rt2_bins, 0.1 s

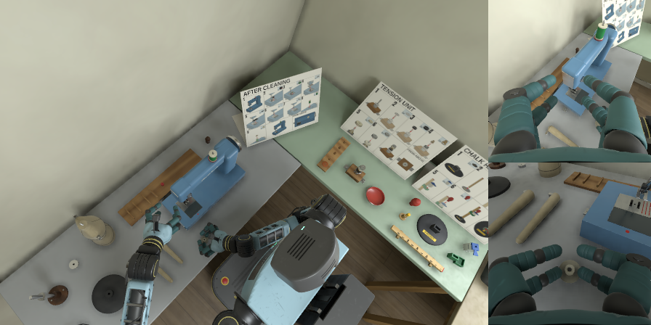R 352 99 43, 71 41 -57, 50 -87 0, 17, tips 19 -17 109, 19 16 109, -19 18 110, -19 -18 110. L 463 138 316, 47 -67 -57, -82 -58 0, 38, tips 19 27 131, 19 -27 131, -19 -27 131, -19 27 131. Base. Camera 207 194 1290, 19 -35 -92, -72 -68 12

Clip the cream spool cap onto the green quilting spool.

0 128 127 128 128 128 128 216 128 128 128 128 128 128 128 128 128 128 128 128 128 128 128 128 128 128 167 128 128 128 128 128 128 128 128 128 128 128 128 128 128 128
